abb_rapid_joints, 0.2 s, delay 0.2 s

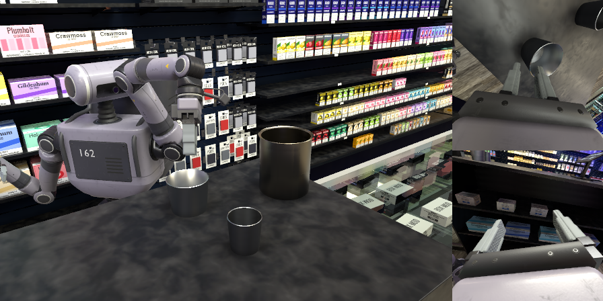R joints -10 24 63 134 -64 88 -53, 293 -341 1150, 67 74 -7, 71 -62 33, 94. L joints 161 -21 116 94 46 79 40, 387 419 1320, 42 7 -91, 89 17 42, 30. Torso joints 419. Camera 1142 677 1626, -91 -20 -36, -20 98 -3
T_ROB_R: MoveAbsJ [-10.4,23.9,63.4,133.9,-63.7,87.8,-53.4], vmax, fine, tool0;
T_ROB_R: g_MoveTo 94.0;
T_ROB_L: MoveAbsJ [161.1,-20.9,116.3,94.4,45.6,79.1,40.0], vmax, fine, tool0;
T_ROB_L: g_MoveTo 30.0;
Set_torso [419.1];

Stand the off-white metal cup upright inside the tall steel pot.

T_ROB_R: MoveAbsJ [-10.4,23.9,63.4,133.8,-63.7,87.8,-53.5], vmax, fine, tool0;
T_ROB_L: MoveAbsJ [152.1,-16.4,117.8,83.9,41.0,85.9,49.1], vmax, fine, tool0;
